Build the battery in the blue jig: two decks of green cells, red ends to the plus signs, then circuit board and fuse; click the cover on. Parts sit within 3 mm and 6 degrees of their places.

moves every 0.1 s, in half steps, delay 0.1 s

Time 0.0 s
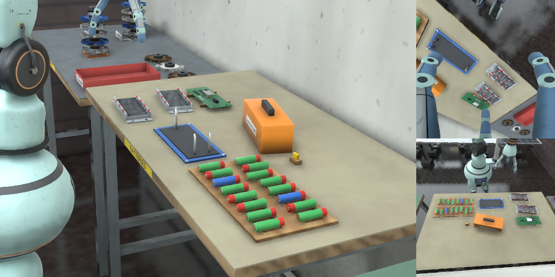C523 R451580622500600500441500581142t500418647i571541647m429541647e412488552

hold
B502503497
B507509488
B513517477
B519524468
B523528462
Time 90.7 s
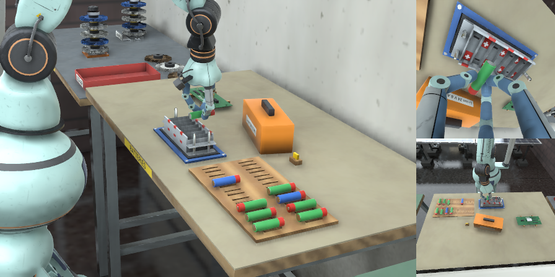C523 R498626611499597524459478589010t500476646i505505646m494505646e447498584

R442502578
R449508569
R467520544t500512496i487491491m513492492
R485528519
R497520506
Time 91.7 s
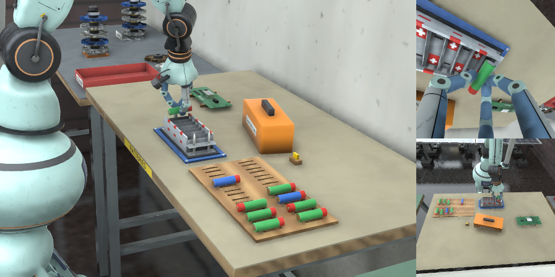C523 R485631629498596528460474588010t500476647i506505646m494505646e445498591

R497520511499500499500
R494516505
R493508501
R496504498
R499506499
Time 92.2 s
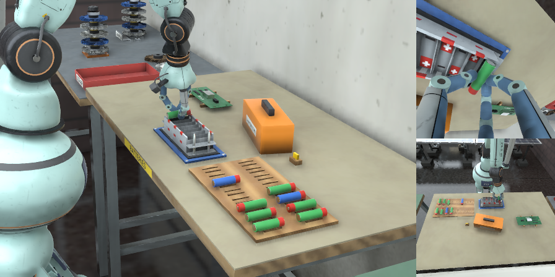C523 R484634630499596527459474588010t500476647i505505646m494505646e447499592

R500506503498498507500
R503506503495496513500t500510496i491493494m509494494
R506506503494496511500t500503499i497498498m503498498
R504504502495498507500t500499500i501501500m499501500
R500502500498500504500t500497500i503502500m497501500
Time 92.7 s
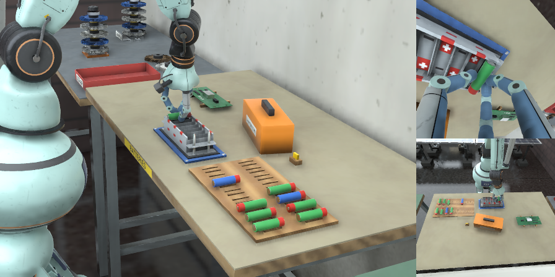C523 R484636630491597524459474588012t500475647i506506646m493505646e450501594

Rt500495500i504502500m496502500
Rt500491499i515507500m486507500
Rt500495499
Rt500502499i512505500m489505500
Rt500506500
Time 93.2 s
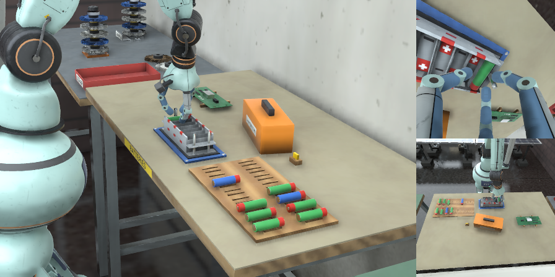C523 R484636630490597524460474588035t500467647i519512646m481512646e451502594

R503496500t500506500
R503482500
R502470496
R508466476
R519468455
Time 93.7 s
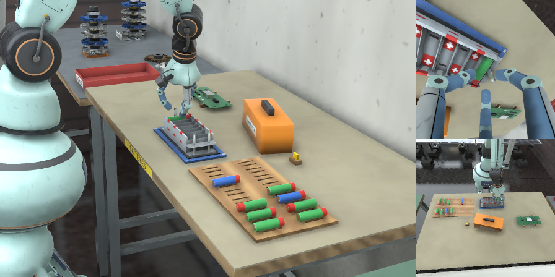C523 R485631629490597524459474588036t500474646i522513646m478513646e448500593

R528482430
R536494412
R539500407497500500500
R539502407493500498500
R539502407490500495500
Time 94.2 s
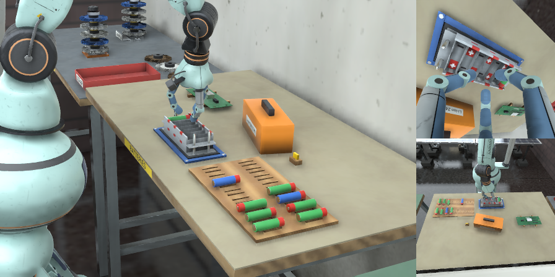C523 R493628608490597523460475588036t500474646i522513646m478513646e448498584

R539500407490500495500
R538500405487500495500
R539500407487500495500
R539502407487500495500
R539502407486500494500
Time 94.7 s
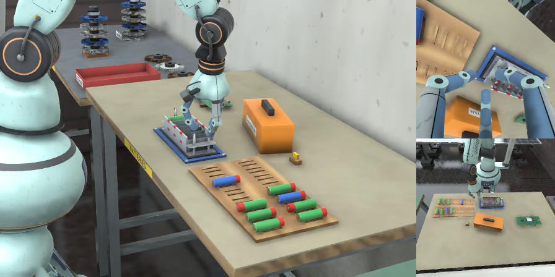C523 R504628582494599515459484590036t500474646i522513646m478513646e452499577

R539500407486500494500
R539500407486498494500
R539502407486500494500
R541502405486500494500
R539502407487500495500
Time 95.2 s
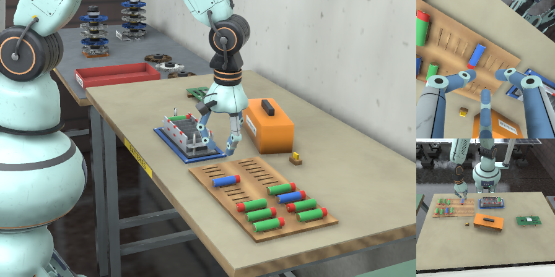C523 R514628556499600503458497591036t500474646i522513646m478513646e457502569

R539500407487500495500
R539500407490500495500
R538506411492500497500
R531524428494500497500
R522540450
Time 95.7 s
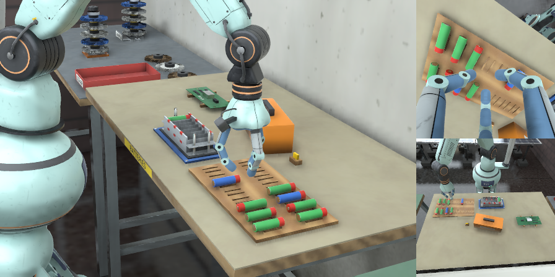C523 R525629531502600495458506591036t500474646i522513646m478513646e463508560

R511542476
R503534492
R500520500
hold
hold
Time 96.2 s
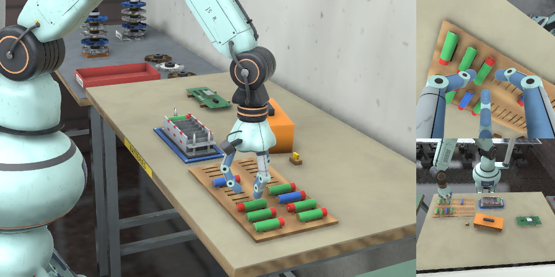C523 R527637526503600494458506591036t500474646i522513646m478513646e469514555

R500502500
R500514503
R498528504499498501500
R500536503
R501534499t500505500i496498500m503498500
R501522499
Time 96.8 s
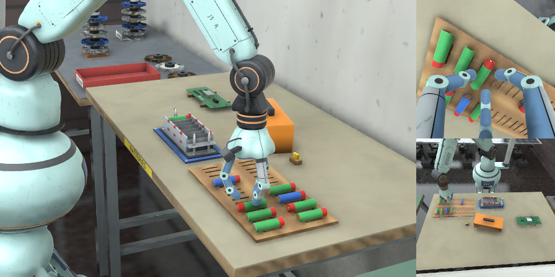C523 R527642527502600494457507590036t500474646i522513646m478513646e472517555

R500508500t500505500i496498500m503498500
R499502501t500505500i496498500m504498500
R497502503t500499500i496498500
R498502504i496498500m504498500
R497500506i496497500m504498500
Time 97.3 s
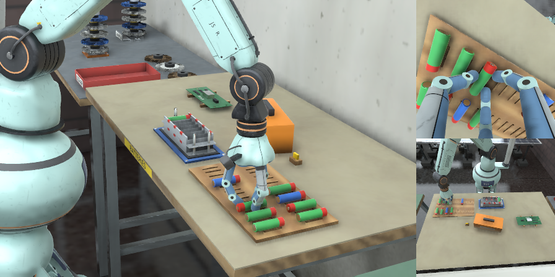C523 R527645527503600493457507590026t500478647i517510646m482510646e473518554

Rt500501499i496497500m504498500
Ri496497500m504498500
Ri496498500m504498500
Rt500501500i496498500m504498500
Ri495497500m504498500
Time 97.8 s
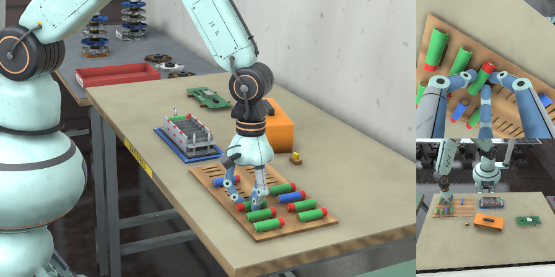C523 R526645527503600494457507590020t500475647i512507647m488507646e473518554

Ri495497500m504497500
Ri495497499m504497500
Ri494496499m504497500
Rm505496500
Rt500506498i496496497m504497497
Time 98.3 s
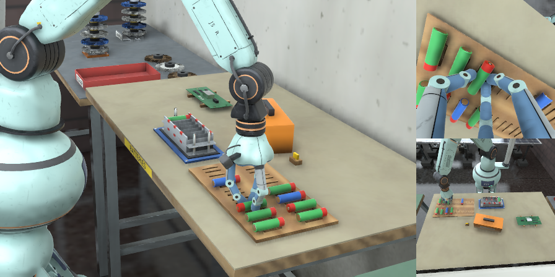C523 R526645527503600494457507590015t500474648i508506648m491506647e473518555

R501502499t500510496i491493493m509494493
Rt500514494i486490489m513491489
hold
hold
R500484500
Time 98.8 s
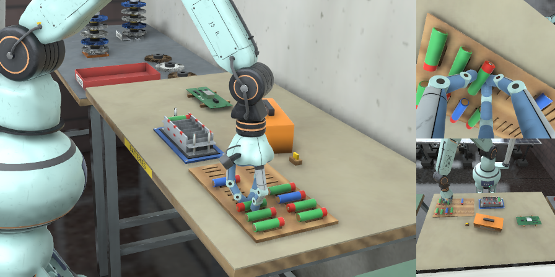C523 R526645527502600494457507590011t500476646i506506647m494506646e473518554

R500466500t500512496
R499440501
R498424507m512492492
R489428529t500513495i487491491
R478444553
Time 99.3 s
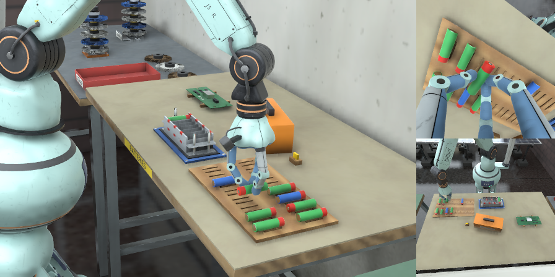C523 R526634528503600494457507590010t500476647i505505646m494505646e467512557

R470468574503500500500
R465488586506500500500
R461498593507500502500
R459500595508500500500
R461500593511500500500
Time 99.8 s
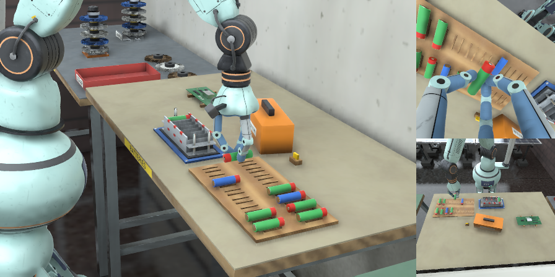C523 R518626548503600496457505590010t500476647i505505646m494505646e457503567

R461500593511502500500
R462500592511502500500
R461498593513500502500
R461498593513500502500
R462500595511500500500
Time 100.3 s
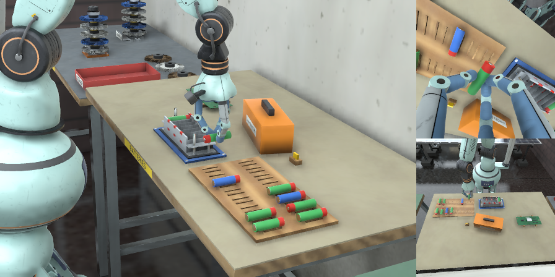C523 R507626574503600506458496591010t500476647i505505646m494505646e450498575

R461500593511500500500
R461500593511500500500
R461500593511500500500
R462500595510500502500
R462500595507500502500
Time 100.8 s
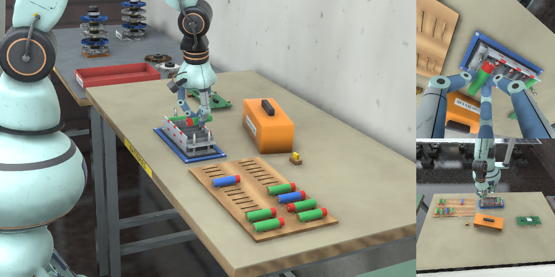C523 R496626600503599515458488590010t500476647i505505646m494505646e443495582

R464500593506500500500
R465504584
R472510570
R484522542
R495528518
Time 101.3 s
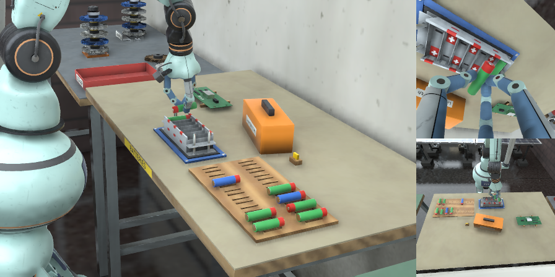C523 R487627623503598518458485590010t500476647i505505646m494505646e441496589

R498518504
hold
R500500500
hold
R501502501
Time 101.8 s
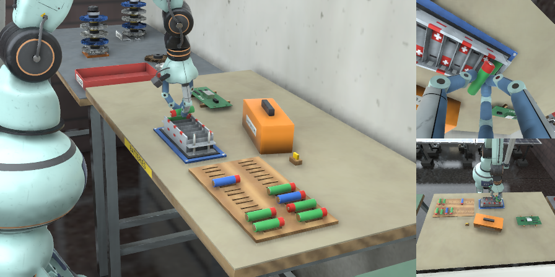C523 R486631625502598519458484589010t500476647i505505646m494505646e443497591

R500510503
R497520506
R494518503
R493508498
R494504497
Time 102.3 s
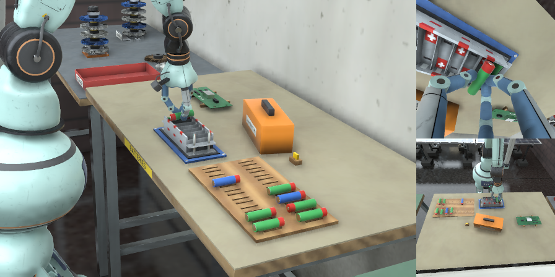C523 R485634626502598519458484589010t500476647i505505646m494505646e446499593

R497506500
R501508501497498506500
R506506503492498512500
R506504503492498512500t500509497i495495495m505496496
R504502502497498508500t500503498i507503499m493503499
